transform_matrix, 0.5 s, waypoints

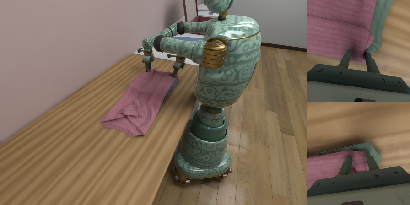R 542 -138 56, -1 0 -100, -3 -100 0, 41. L 325 -135 57, 24 -1 -97, -3 -100 0, 42. Base. Camera 49 1079 725, 27 -75 -61, -94 -35 2
right matrix: 1.000 -0.029 -0.010 0.542 -0.029 -1.000 0.003 -0.138 -0.010 -0.003 -1.000 0.056; gripper: 0.041
left matrix: 0.970 -0.030 0.239 0.325 -0.028 -1.000 -0.010 -0.135 0.240 0.004 -0.971 0.057; gripper: 0.042
base: 0.000 0.000 0.000

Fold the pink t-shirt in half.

right matrix: 0.999 -0.036 0.001 0.542 -0.036 -0.999 0.006 -0.155 0.001 -0.006 -1.000 0.060; gripper: 0.055
left matrix: 0.969 -0.030 0.244 0.325 -0.030 -1.000 -0.005 -0.152 0.244 -0.003 -0.970 0.061; gripper: 0.055
